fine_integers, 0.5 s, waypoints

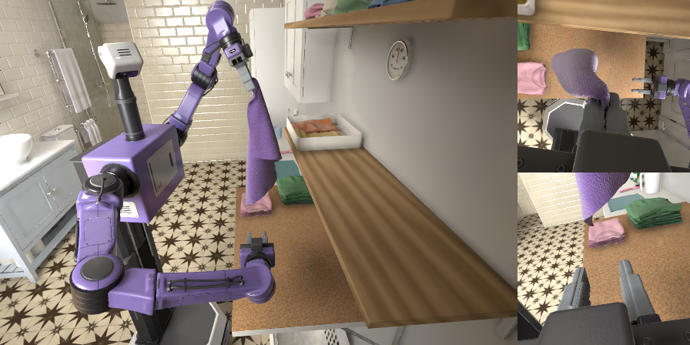R 494 -190 1076, -14 97 -21, 99 15 0, 36. L 460 37 1493, 41 -13 -91, 4 -99 16, 7. Base. Camera 597 -817 1647, -12 87 -47, 99 12 -3
49433,-18968,107645,-12385,-14374,-10090,3554,46019,3672,149274,29304,1009,6171,666,0,0,0

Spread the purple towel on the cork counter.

49427,-18993,107643,-12384,-14373,-10092,3554,46005,3644,149297,29306,998,6188,429,8,0,0
